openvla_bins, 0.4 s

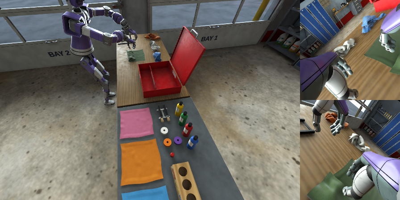R -241 -683 1635, 1 65 76, 88 -37 30, 29, tips 15 25 124, 21 69 125, 4 69 125, -12 69 122. L -230 -835 1723, 2 64 77, -99 -12 12, 40, tips 15 -19 124, 21 -74 125, 3 -74 125, -12 -75 121. Base. Camera 1734, -2 -64 -76

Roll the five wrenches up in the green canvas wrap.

126 139 119 129 137 138 113 128 124 128 128 132 128 128 133 128 128 133 128 128 128 128 128 128 128 107 128 128 128 128 128 128 128 128 128 128 128 128 128 128 128
